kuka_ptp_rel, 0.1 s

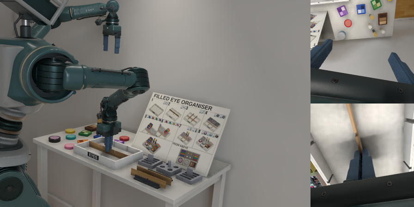R joints 87 3 -119 89 -94 61 -20, 389 35 35, 0 0 -100, 95 31 0, 3. L joints 133 37 -117 70 -60 102 -152, 511 283 452, 0 0 -100, 0 100 0, 110. Torso joints 404. Base. Camera -296 -1292 604, 56 80 -23, 83 -56 7

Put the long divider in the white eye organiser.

R: PTP_REL {A1 0.01, A2 -0.06, A3 -0.01, A4 -0.04, A5 0.01, A6 0.05, A7 0.00}
R: GRIP(18.1)
